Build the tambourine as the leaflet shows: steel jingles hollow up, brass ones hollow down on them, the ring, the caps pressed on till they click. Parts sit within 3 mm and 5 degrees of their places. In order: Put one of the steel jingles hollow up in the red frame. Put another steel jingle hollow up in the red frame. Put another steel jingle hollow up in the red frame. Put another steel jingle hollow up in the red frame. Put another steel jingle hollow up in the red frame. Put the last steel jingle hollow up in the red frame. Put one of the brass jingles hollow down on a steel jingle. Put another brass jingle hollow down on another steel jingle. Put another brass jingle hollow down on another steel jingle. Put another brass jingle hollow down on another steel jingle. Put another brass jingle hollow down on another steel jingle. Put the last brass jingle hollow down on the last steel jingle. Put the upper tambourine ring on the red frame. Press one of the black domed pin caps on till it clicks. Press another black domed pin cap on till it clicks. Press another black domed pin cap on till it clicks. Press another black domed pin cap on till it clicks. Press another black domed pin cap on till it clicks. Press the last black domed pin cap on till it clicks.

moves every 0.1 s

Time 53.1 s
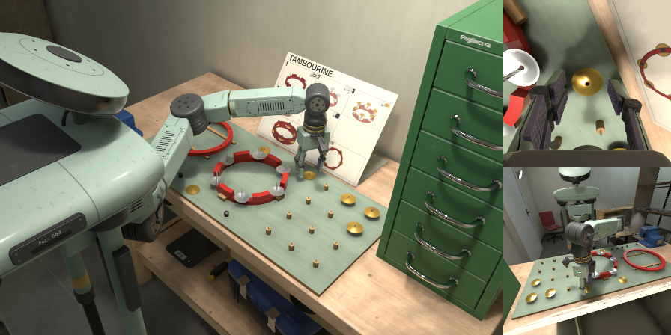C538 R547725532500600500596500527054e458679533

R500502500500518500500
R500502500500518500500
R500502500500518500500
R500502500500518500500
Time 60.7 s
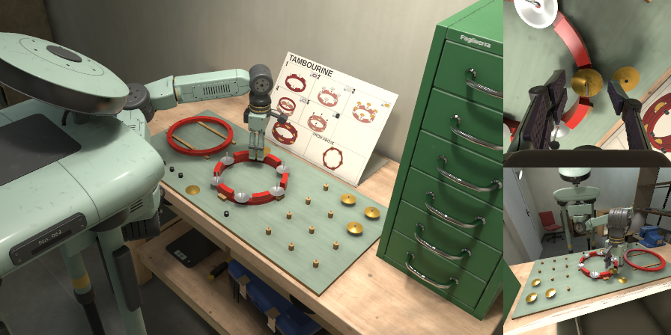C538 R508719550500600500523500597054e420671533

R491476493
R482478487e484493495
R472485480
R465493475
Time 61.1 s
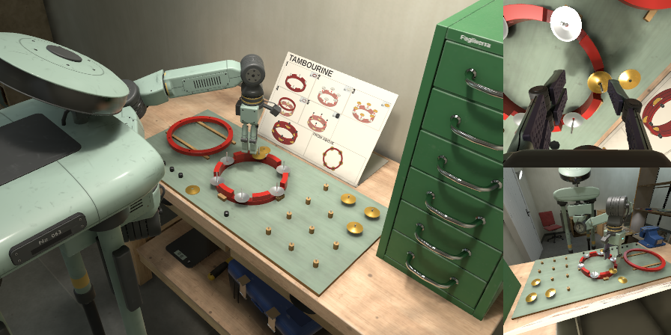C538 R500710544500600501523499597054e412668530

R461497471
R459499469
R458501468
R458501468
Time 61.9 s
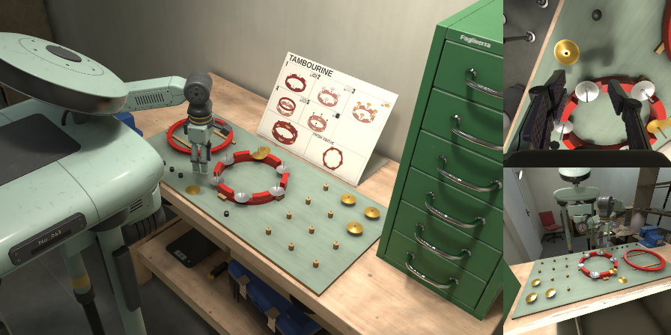C538 R466711518501600501523499597054e377671514

R477521483e475499476
R485522489
R493520495
R497515498
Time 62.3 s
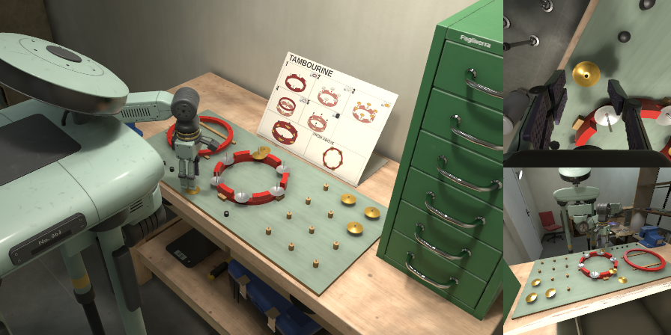C538 R459720512500600500523499597054e369673507

hold
R500501499
hold
hold
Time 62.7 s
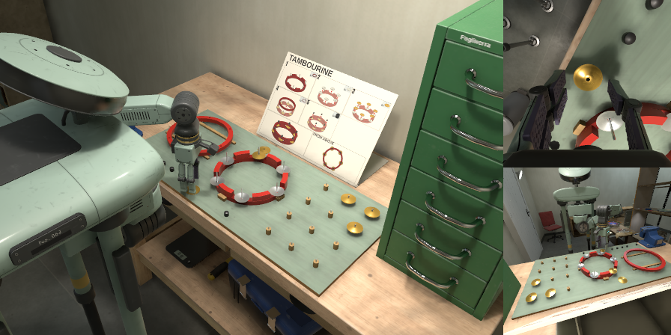C538 R459722512500600500523500597054e369674507

R500506501500504500500
R499512501500507500500
R499513501500506500500
R500510500500504500500
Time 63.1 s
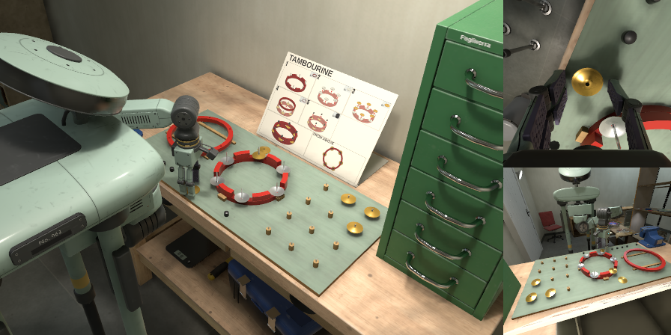C538 R458726512500600500530500595054e369677507

R500506500
R500504500
R500502500
hold
hold
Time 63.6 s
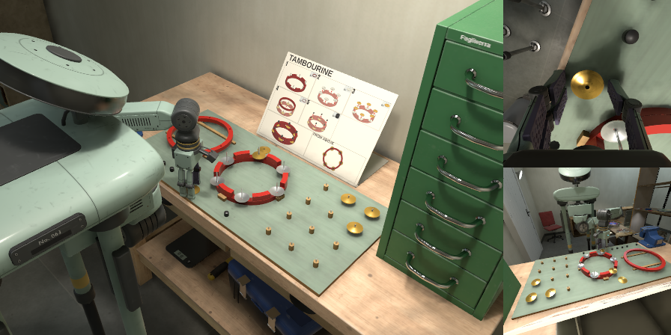C538 R458728512500600500532500595055e369678508

R500502500500500500485
hold
hold
hold
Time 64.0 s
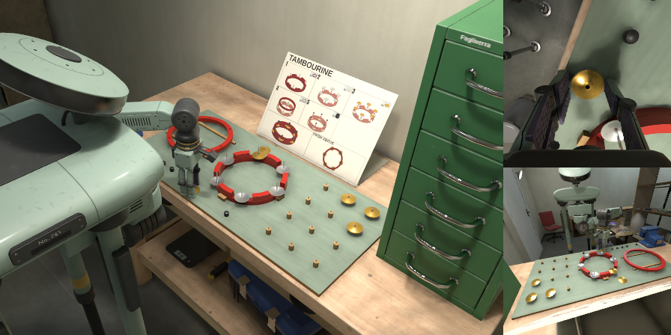C538 R458727512500600500532500595042e369678508

hold
hold
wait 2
R500502500500494500511
R500500500500489500500
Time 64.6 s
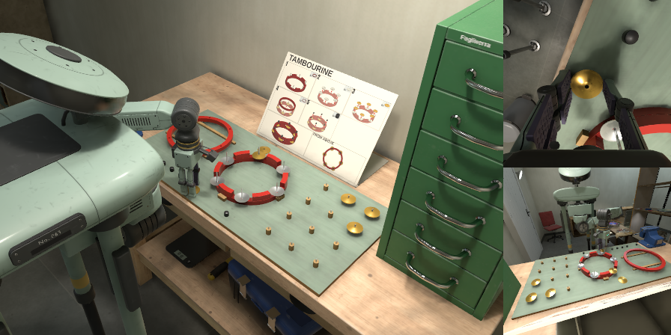C538 R458727512500600500529500596043e369677507

R500499500500487500500
R500499500500488500500
R500502500500493500500
R500503500
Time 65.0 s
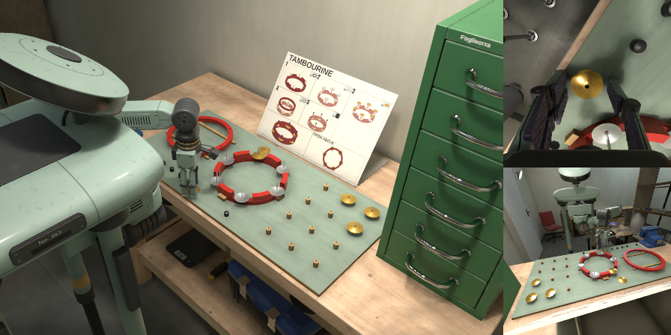C538 R458728512500600500513500599052e369675506

R500502500
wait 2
R500502500500500500490
R500502500500500500490
R500502500501500500490
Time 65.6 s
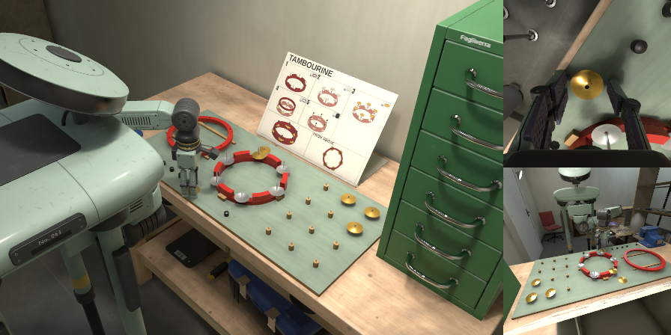C538 R458728512500600500513500599051e369675507

R500502500500500500490
hold
R500503502501500500497
R500503501501500500500
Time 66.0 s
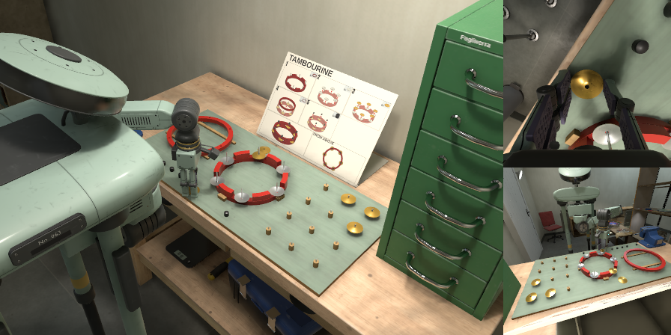C538 R458727512500600500513500599042e369675506

hold
hold
hold
R500501502
R500500502
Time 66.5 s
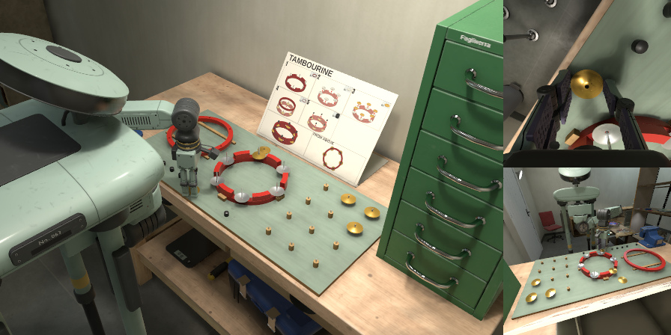C538 R458727512500600499513501599042e369675506

R500497501
R500494501
R500495500
hold
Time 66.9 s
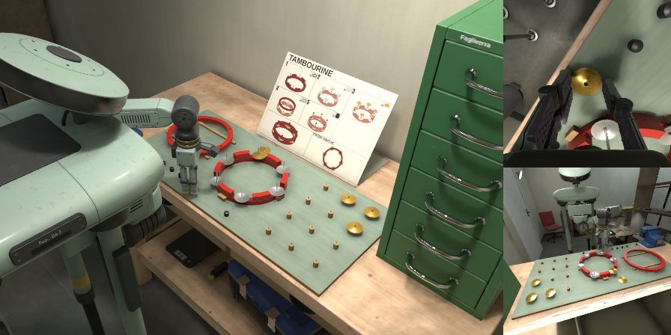C538 R458726512500600500513500599040e369674506

hold
hold
hold
R500500500500500500514
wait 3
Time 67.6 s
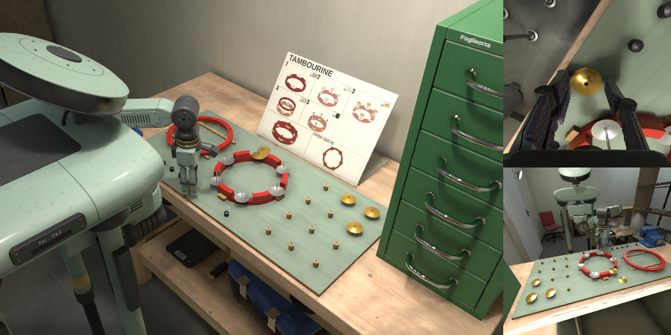C538 R458726512500600500513500599050e369674506

hold
hold
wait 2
R500499500500508500500
R500498500500516500500
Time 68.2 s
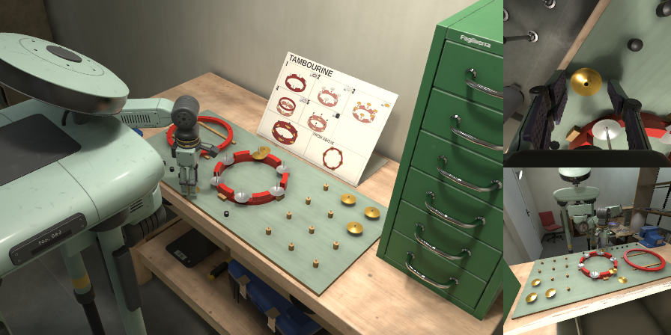C538 R458725512500600500518500598054e369675507

R500498500500519500500
R500499500500519500500
R500499500500519500500
R500498500500519500500
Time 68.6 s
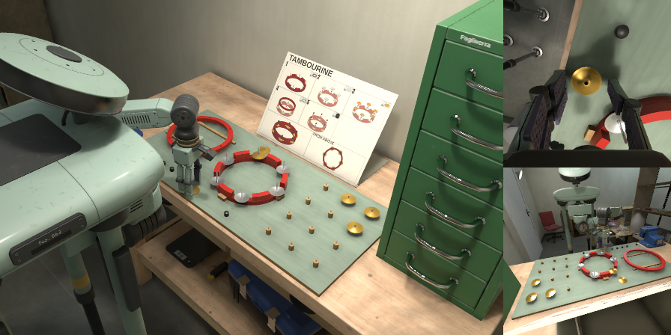C538 R458725512500600500545500589054e369679509

R500498500500518500500e501494498
R500500500500518500500e499489495
R500501499500519500500
R500501499500519500500
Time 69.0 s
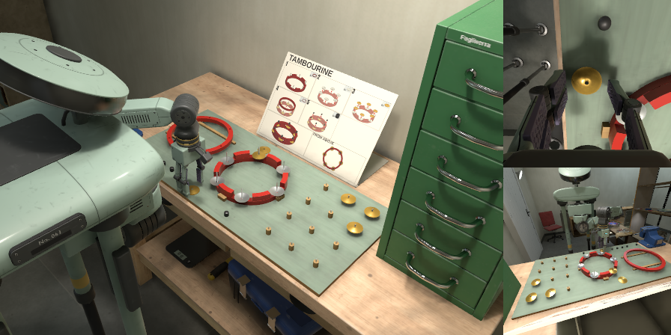C538 R458724512500600500569500572054e369678508

R500501500500518500500e501504502
R500502500500518500500e499492496
R499502500500519500500
R499502500500519500500
